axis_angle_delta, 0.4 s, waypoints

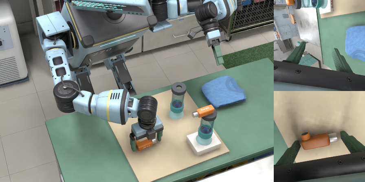R 615 -88 27, 0 0 -100, 2 100 0, 104. L 538 281 249, 76 -10 -65, -56 40 -72, 68. Base. Camera 1535 -617 1446, -61 32 -73, 46 89 1

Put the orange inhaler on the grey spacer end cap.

right position: 0.0 0.0 -0.3; gripper: 8.0
left position: 0.0 0.0 0.0
base: 0.0 0.0 0.0
